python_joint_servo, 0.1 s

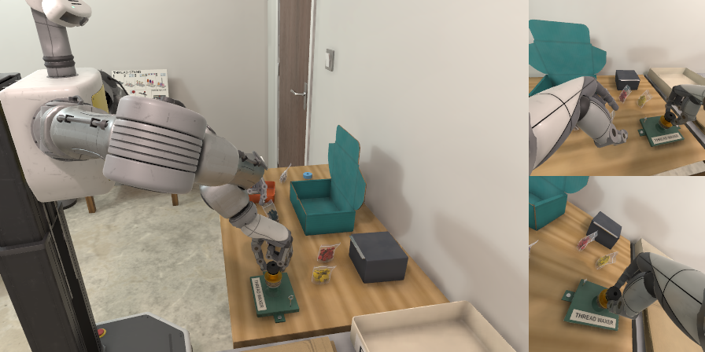R joints 79 87 -100 132 -140 64 -78, 474 -358 94, 0 0 -100, 93 -36 0, 14, tips 15 30 134, 16 71 135, 7 48 68, -11 47 60. L joints 42 14 -65 127 9 -86 103, 471 -168 164, -3 -63 -78, -100 5 0, 28, tips 14 -20 134, 17 -82 135, 7 -47 81, -11 -43 71. Torso joints 722. Base. Camera 260 -990 636, 27 87 -42, 95 -30 -1
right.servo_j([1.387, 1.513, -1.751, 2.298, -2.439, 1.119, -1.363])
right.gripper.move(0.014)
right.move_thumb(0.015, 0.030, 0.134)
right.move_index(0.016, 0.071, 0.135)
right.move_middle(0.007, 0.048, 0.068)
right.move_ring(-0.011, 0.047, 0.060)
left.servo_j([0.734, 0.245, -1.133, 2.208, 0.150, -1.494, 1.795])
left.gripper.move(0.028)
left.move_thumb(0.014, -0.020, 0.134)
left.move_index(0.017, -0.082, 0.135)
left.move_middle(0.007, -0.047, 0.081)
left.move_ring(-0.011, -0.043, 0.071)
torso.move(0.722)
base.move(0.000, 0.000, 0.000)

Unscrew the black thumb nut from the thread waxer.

right.servo_j([1.434, 1.623, -1.863, 2.229, -2.410, 0.671, -1.848])
right.gripper.move(0.000)
right.move_thumb(0.015, 0.043, 0.130)
right.move_index(0.018, 0.057, 0.131)
left.servo_j([0.730, 0.247, -1.135, 2.206, 0.146, -1.488, 1.794])
left.move_thumb(0.013, -0.020, 0.134)
left.move_index(0.016, -0.082, 0.135)
left.move_middle(0.007, -0.047, 0.080)
torso.move(0.724)
base.move(0.000, 0.000, 0.001)
